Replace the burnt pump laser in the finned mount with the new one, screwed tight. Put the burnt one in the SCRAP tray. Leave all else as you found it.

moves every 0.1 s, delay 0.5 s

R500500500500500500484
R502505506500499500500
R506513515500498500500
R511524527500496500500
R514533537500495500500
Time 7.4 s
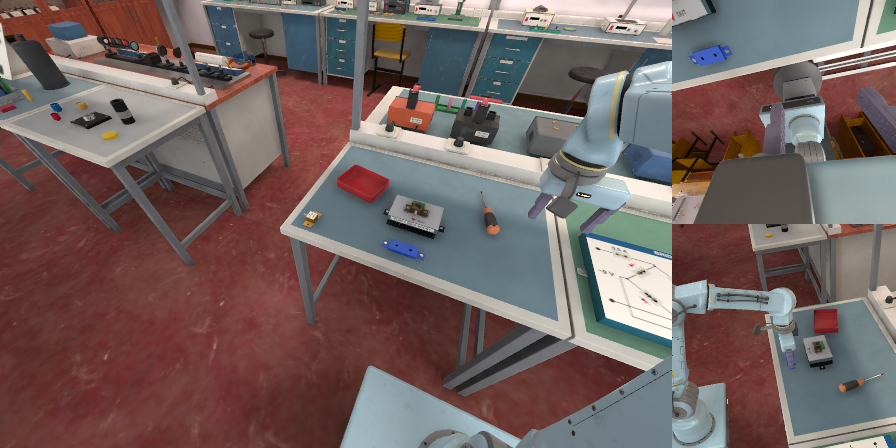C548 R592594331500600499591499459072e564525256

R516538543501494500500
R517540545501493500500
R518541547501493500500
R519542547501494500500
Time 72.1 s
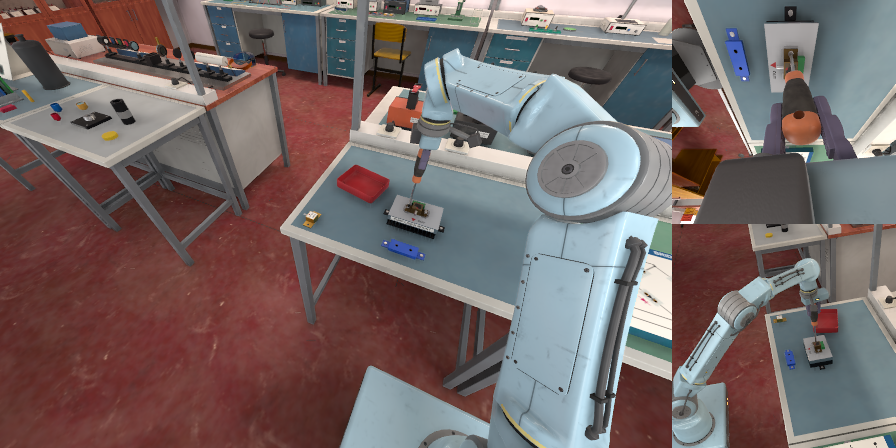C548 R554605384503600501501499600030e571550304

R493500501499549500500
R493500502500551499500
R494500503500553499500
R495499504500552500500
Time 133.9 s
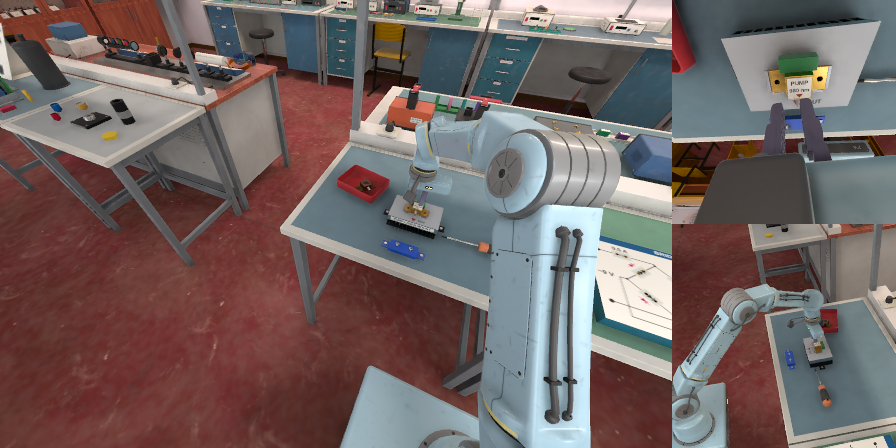C549 R553636381500600500599500490016e560552308

R487500473500459500500
R489501478500467500500
R492503484500476500500
R494512490500484500500
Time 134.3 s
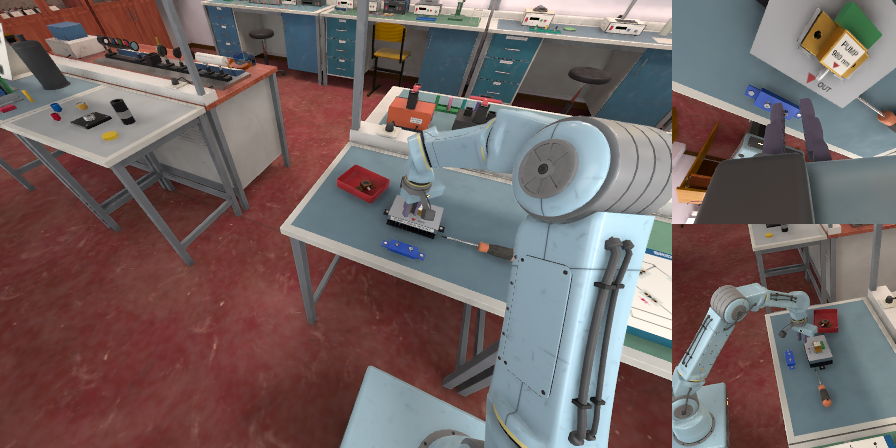C548 R547636369500600500586500552016e563545299

R497522495500491500500
R499526499
R500524499
R500519500
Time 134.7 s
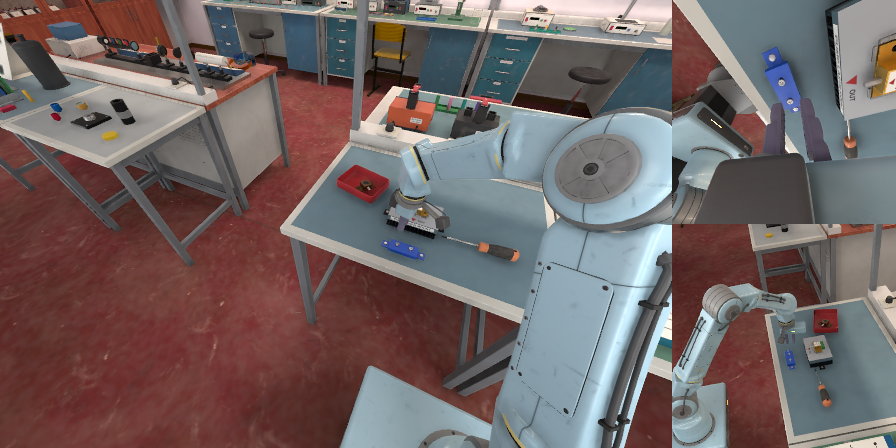C548 R542637359500600500549500587016e564541294

R500513500
R500506500
hold
hold
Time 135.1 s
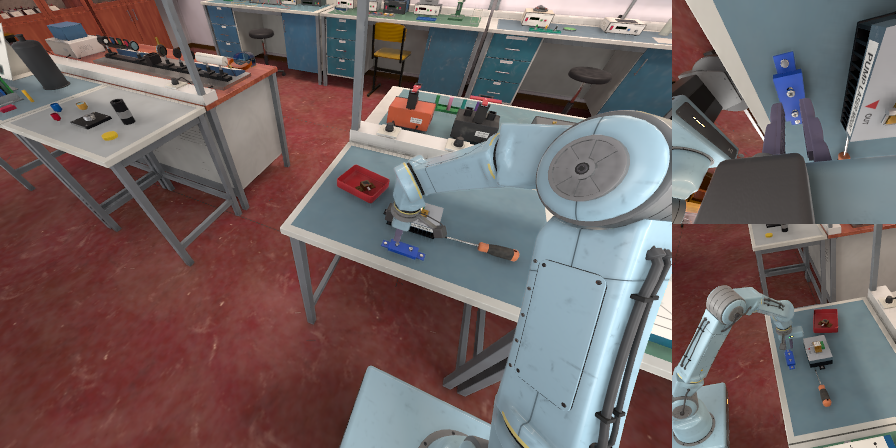C549 R541648357500600500541500591016e565544298

hold
hold
hold
hold
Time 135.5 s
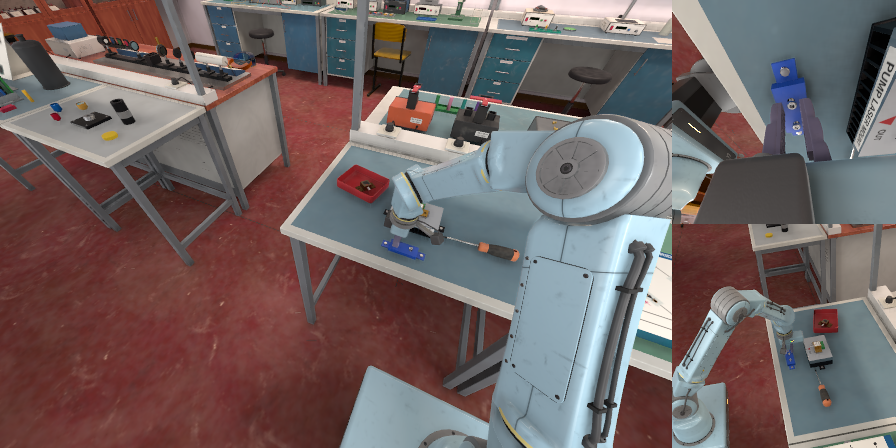C548 R541650357499600500542500591016e565546300

R500503500
R500506500
R500506501
R501503502
R501501502
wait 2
R500500500500500500490
hold
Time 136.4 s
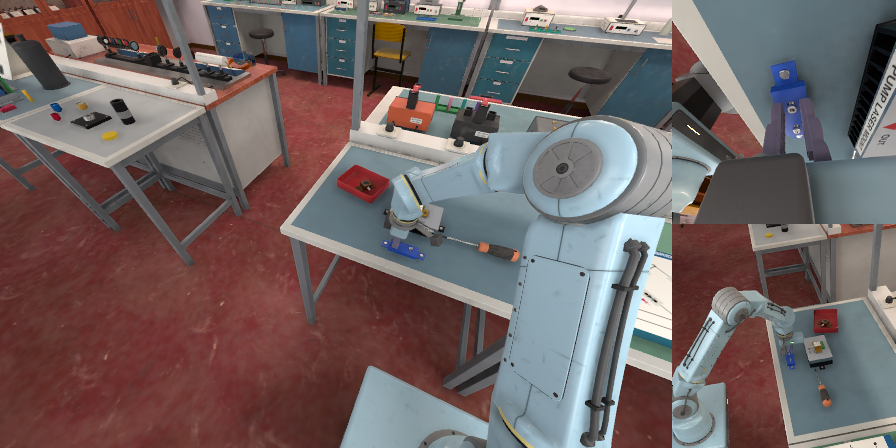C548 R541652358499600500542500591016e565547301

hold
hold
hold
hold
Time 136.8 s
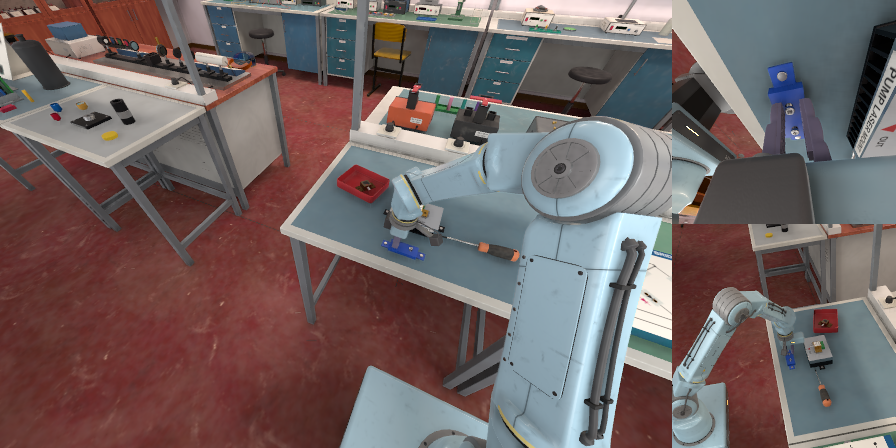C548 R541652358499600500542500591016e565547302

R500491500
R500481500
R500470499
R500466501
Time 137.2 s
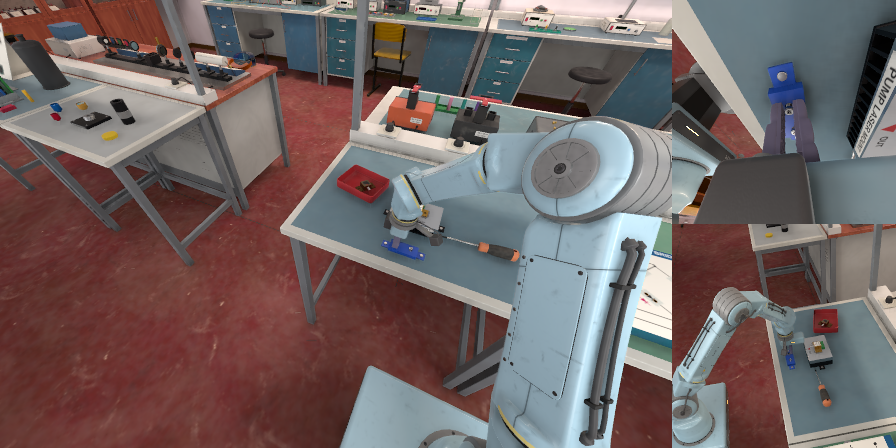C548 R541652358499600500542500591009e565547302

R502471506
R506481515
R512491530
R517498543
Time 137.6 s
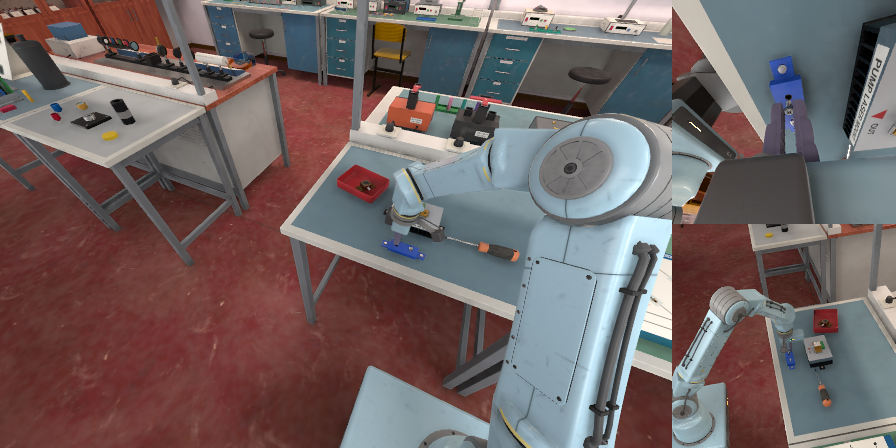C549 R541645358500600500542500591009e565544297

R519501547
R518501545
R514502535
R510505524
